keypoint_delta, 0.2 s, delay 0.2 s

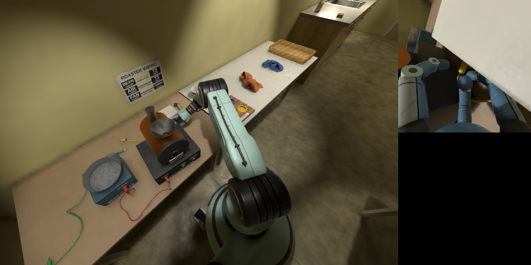R -181 730 567, -75 52 -41, 42 86 30, 33, tips 0 -40 142, 0 13 144, 18 -10 95. Base. Camera 772, 0 82 58, 100 0 0

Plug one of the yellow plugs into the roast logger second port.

R503513506511497482505491478t500501500i500500500m500500500 B500500500
